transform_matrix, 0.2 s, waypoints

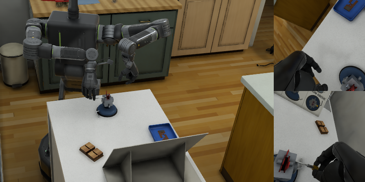R 417 173 107, 1 4 -100, 100 2 1, 3, tips 17 36 124, 22 58 127, 4 50 124, -13 48 122, -27 49 109. L 358 329 185, -6 -49 -87, 21 -86 47, 18, tips 15 -24 124, 15 -70 126, 7 -44 74, -10 -40 66, -21 -39 59. Base. Camera 2086 356 1339, -82 2 -57, -3 100 8
right matrix: -0.023 1.000 0.012 0.417 0.999 0.023 0.041 0.173 0.041 0.012 -0.999 0.107; gripper: 0.003; thumb: 0.017 0.036 0.124; index: 0.022 0.058 0.127; middle: 0.004 0.050 0.124; ring: -0.013 0.048 0.122; little: -0.027 0.049 0.109
left matrix: 0.976 0.211 -0.060 0.358 0.155 -0.857 -0.491 0.329 -0.155 0.470 -0.869 0.185; gripper: 0.018; thumb: 0.015 -0.024 0.124; index: 0.015 -0.070 0.126; middle: 0.007 -0.044 0.074; ring: -0.010 -0.040 0.066; little: -0.021 -0.039 0.059
base: 0.000 0.000 0.000

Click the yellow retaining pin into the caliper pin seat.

right matrix: -0.110 0.994 0.014 0.418 0.993 0.110 0.031 0.173 0.029 0.017 -0.999 0.107; gripper: 0.000; thumb: 0.018 0.047 0.121; index: 0.020 0.046 0.123; ring: -0.013 0.049 0.122
left matrix: 0.976 0.211 -0.061 0.357 0.155 -0.857 -0.492 0.329 -0.156 0.470 -0.869 0.185; thumb: 0.015 -0.023 0.124; middle: 0.006 -0.044 0.074; little: -0.021 -0.040 0.059
